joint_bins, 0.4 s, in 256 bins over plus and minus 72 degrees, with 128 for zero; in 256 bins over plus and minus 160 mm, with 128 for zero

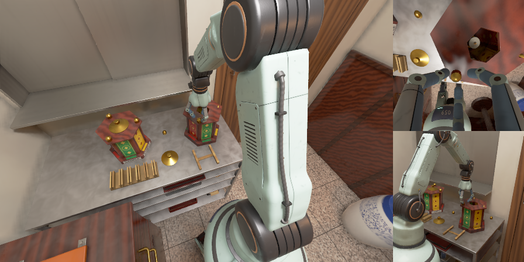R joints 17 22 105 1 48 109, 453 -137 222, 0 -1 -100, -59 -80 1, 40, tips 0 -28 147, 24 14 146, -24 14 147. Torso joints 310. Base. Head -34 51. Camera 32 168 756, 52 -35 -78, -56 -83 0

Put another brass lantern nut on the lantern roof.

135 137 104 127 142 73 72 128 128 128 128 128 128 128 128 128 128 128 128 128 128 128
